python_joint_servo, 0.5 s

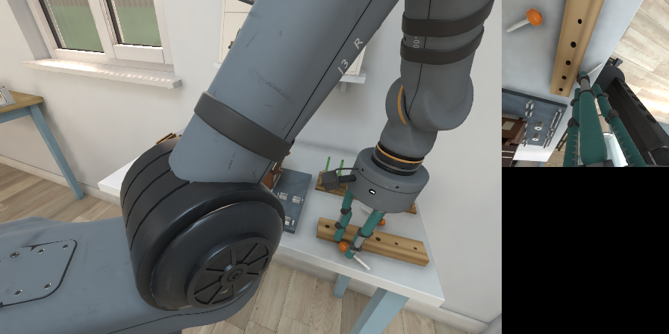R joints 53 -15 28 123 -2 35 -28, 401 -292 863, 1 7 -100, -41 -91 -7, 33. Torso joints 733. Base. Camera 48 -207 1248, 77 29 -56, 36 -93 1
arm.servo_j([0.924, -0.266, 0.497, 2.154, -0.037, 0.617, -0.496])
arm.gripper.move(0.033)
torso.move(0.733)
base.move(0.000, 0.000, 0.000)

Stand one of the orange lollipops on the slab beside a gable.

arm.servo_j([0.927, -0.267, 0.567, 2.166, 0.026, 0.531, -0.508])
